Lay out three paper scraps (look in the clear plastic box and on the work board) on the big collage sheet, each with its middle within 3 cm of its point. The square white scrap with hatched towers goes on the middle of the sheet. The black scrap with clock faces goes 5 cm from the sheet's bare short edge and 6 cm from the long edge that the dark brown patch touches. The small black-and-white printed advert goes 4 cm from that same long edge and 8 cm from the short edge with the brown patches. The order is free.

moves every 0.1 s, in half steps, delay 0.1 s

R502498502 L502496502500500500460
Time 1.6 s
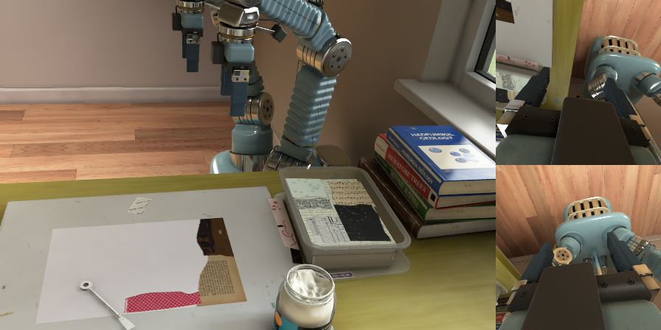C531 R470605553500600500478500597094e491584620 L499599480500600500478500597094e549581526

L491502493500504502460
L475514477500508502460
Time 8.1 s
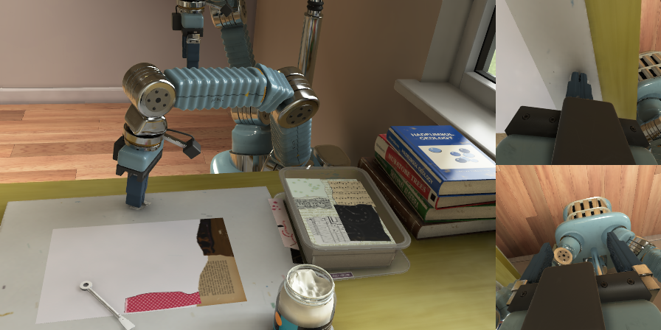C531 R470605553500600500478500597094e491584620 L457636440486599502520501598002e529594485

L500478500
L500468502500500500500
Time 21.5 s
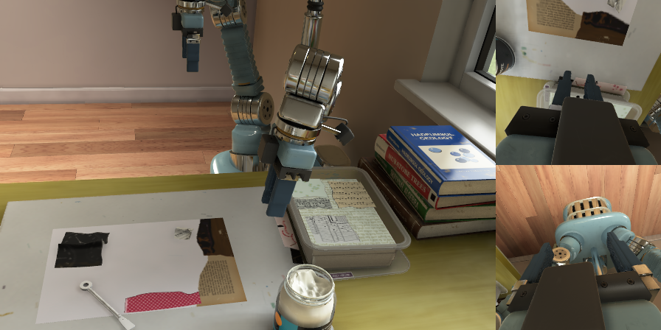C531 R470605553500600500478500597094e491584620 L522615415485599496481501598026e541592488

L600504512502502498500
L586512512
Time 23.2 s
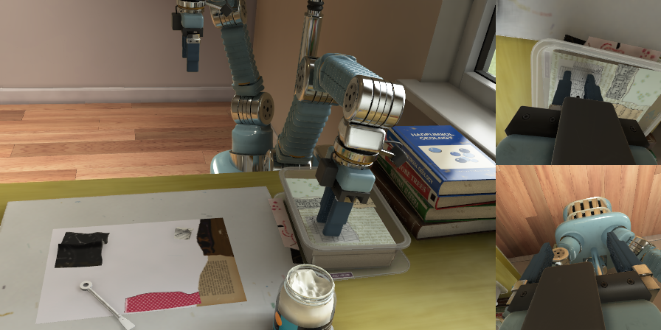C531 R470605553500600500478500597094e491584620 L544625417487599497483500598026e545588496

hold
L502502500500500500496
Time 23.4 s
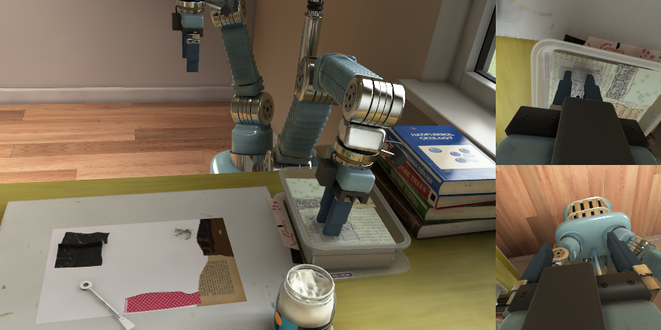C531 R470605553500600500478500597094e491584620 L544625417487599497483500598022e545588496

hold
L500502500500500500496
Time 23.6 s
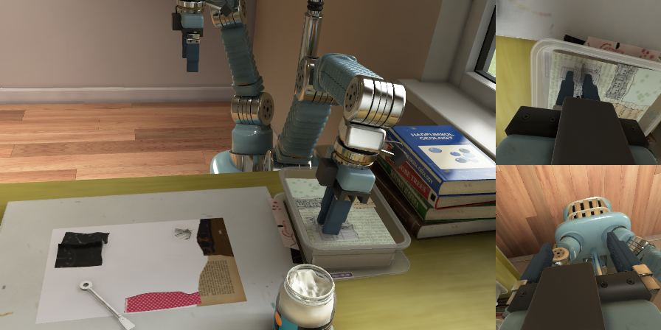C531 R470605553500600500478500597094e491584620 L544625417486599497483500598018e545588496

hold
L500502502500500502496
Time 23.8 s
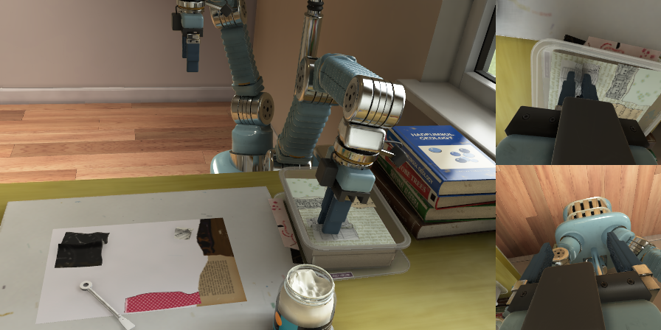C531 R470605553500600500478500597094e491584620 L544625417487599497483500598014e545588496

hold
L500504502500500500497
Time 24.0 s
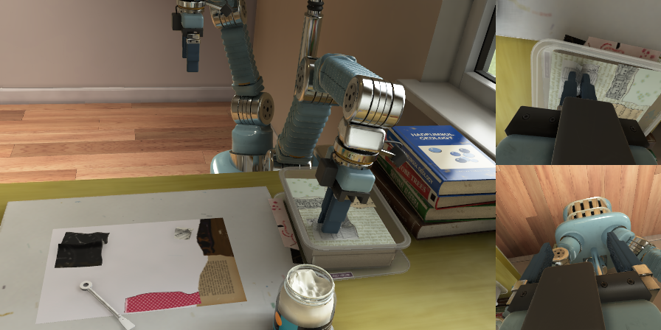C531 R470605553500600500478500597094e491584620 L544625417487599497483500598011e545588496

hold
L502502500500500500497
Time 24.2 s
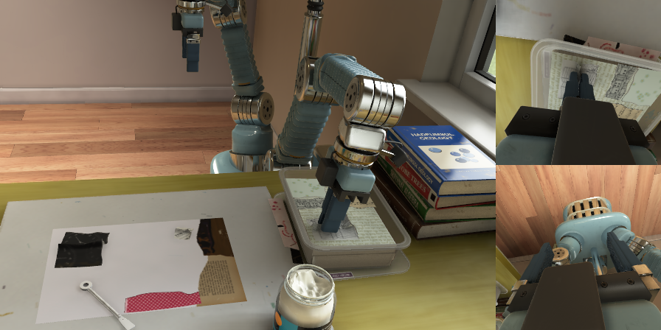C531 R470605553500600500478500597094e491584620 L544625418487599497483500598006e545588496

hold
hold
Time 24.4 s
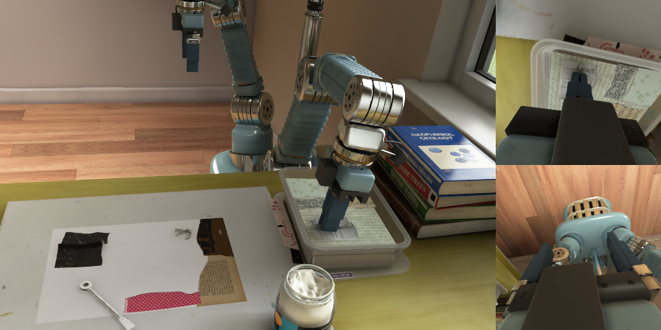C531 R470605553500600500478500597094e491584620 L544625417487599497483500598002e545588496

hold
L500494500
L500482500
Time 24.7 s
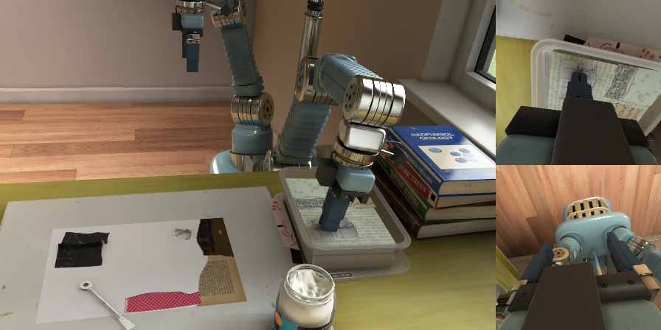C531 R470605553500600500478500597094e491584620 L544625417487599497483500598002e545588496

L500466502
L500454502
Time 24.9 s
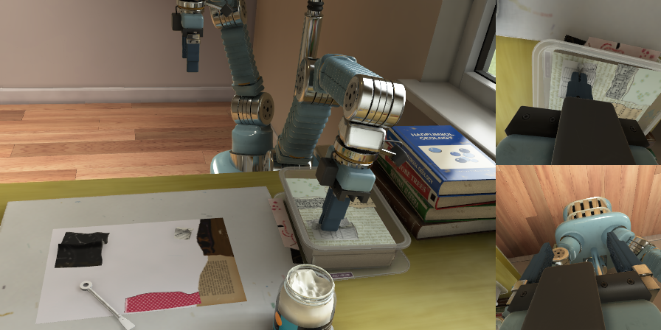C531 R470605553500600500478500597094e491585620 L544624417487599498483500598002e545589495

L498456502
L498462502
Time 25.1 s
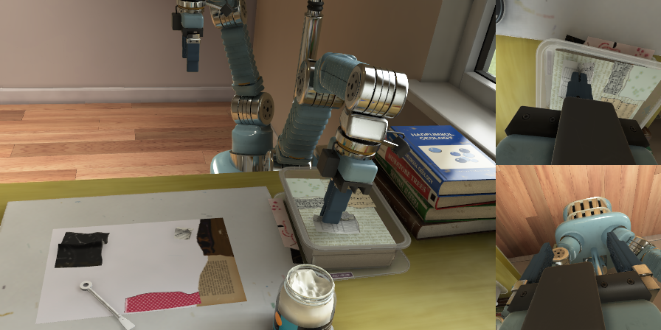C531 R470605553500600500478500597094e491584620 L544620417487599497483500598002e545589493

L500474502
hold
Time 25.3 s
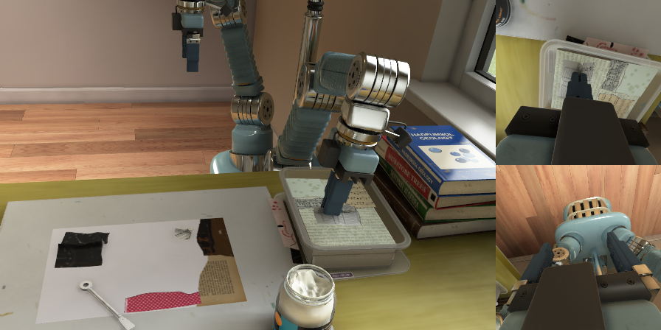C531 R470605553500600500478500597094e491584620 L543616417487599497483500598002e545590491

hold
hold
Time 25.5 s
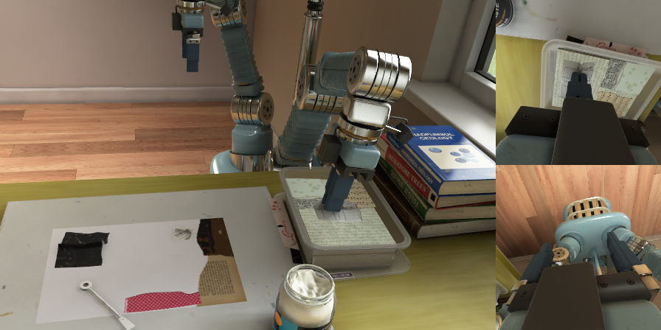C531 R470605553500600500478500597094e491584620 L543615417487599497483500598002e546591491

L479496496
L455494491
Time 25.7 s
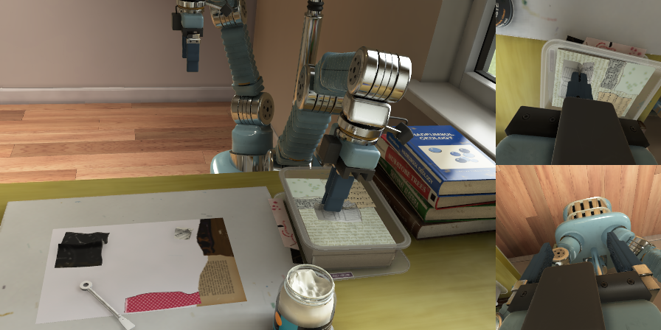C531 R470605553500600500478500597094e491584620 L543615417487599497483500598002e546591491

L430494486500498502500
L414496484
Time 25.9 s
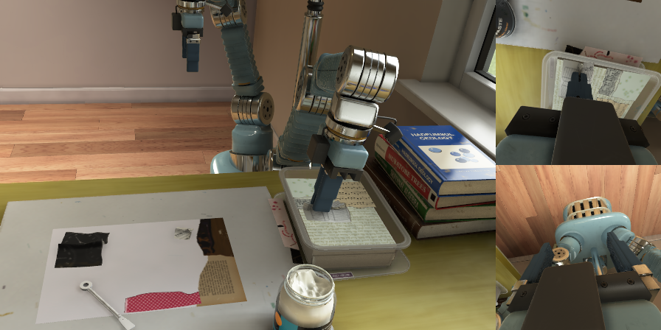C531 R470605553500600500478500597094e491584620 L537614416487599498482500598002e545591489

L403500481498498502500
L399502482496498502500
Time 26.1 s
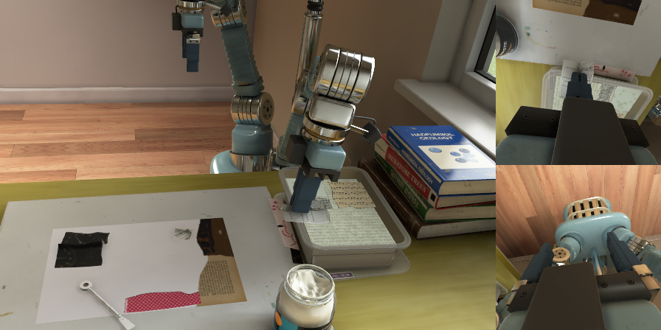C531 R470605553500600500478500597094e491584620 L527614414486599498481500598002e543593486

L397506484494498503500
L400512486493498505500
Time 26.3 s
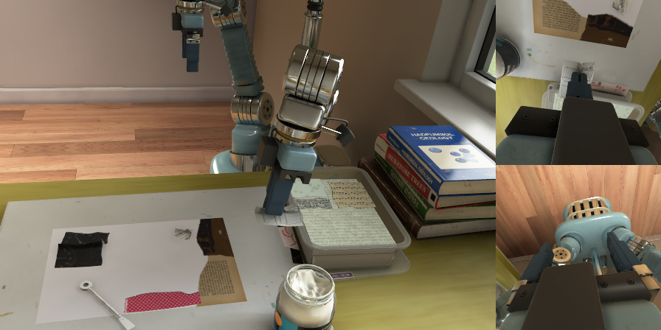C531 R470605553500600500478500597094e491584620 L519615412486599497481501598002e539595483

L400516488493498505500
L400518490493498505500
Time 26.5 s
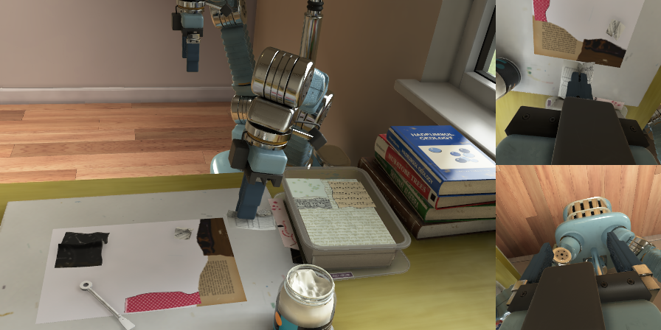C531 R470605553500600500478500597094e491584620 L508617410485599494480503598002e536596482

L400518490491498507500
L400518488491498507500
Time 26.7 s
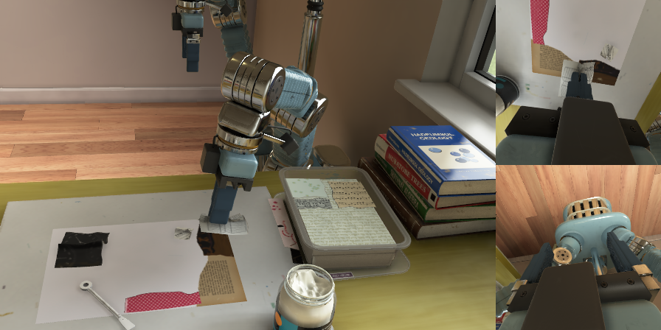C531 R470605553500600500478500597094e491584620 L494620409483598491479506598002e533597480

L402518487491498505500
L404520487493498505500
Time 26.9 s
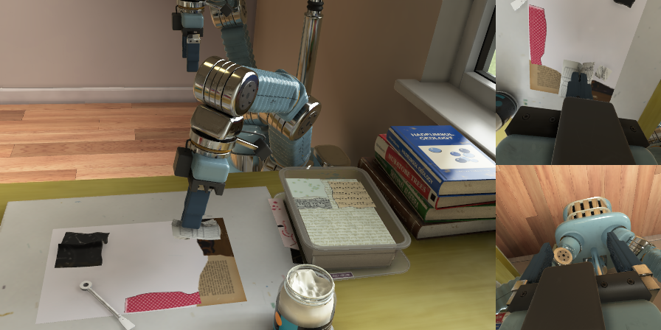C531 R470605553500600500478500597094e491584620 L483622407481597487478508597002e529599479

L423528483495500505500
L445538478494500503500
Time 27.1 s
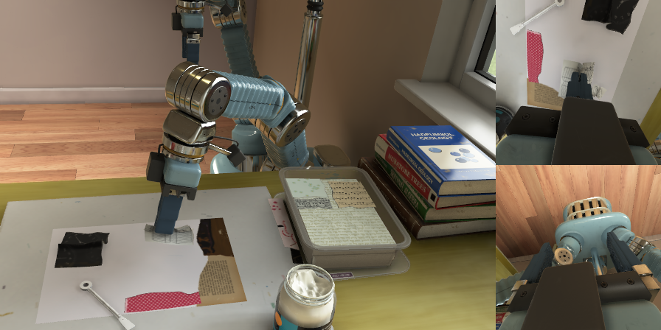C531 R470605553500600500478500597094e491584620 L473624406480597485477510597002e524601477

L469538477496500502500
L484530482
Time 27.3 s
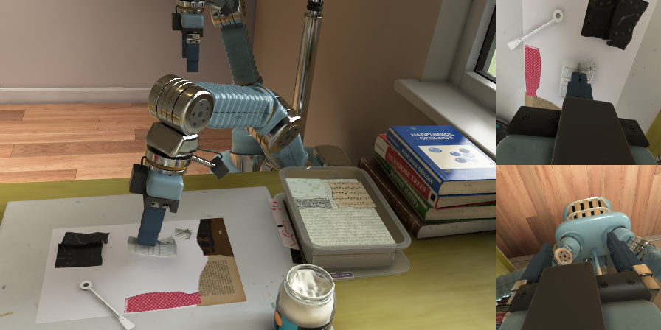C531 R470605553500600500478500597094e491584620 L468629403479596484477512597002e520604475

L494522487
L497514492500500500514
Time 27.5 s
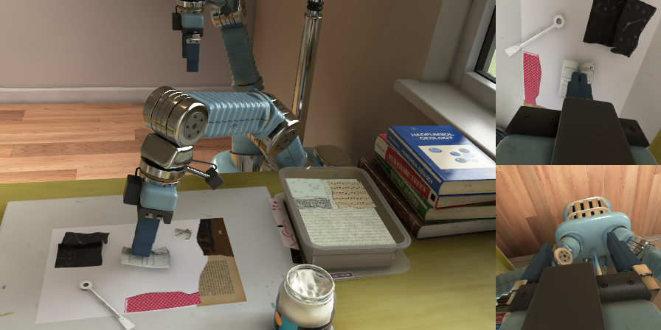C531 R470605553500600500478500597094e491584620 L467633401479596484477511597002e519605474

hold
L500498500
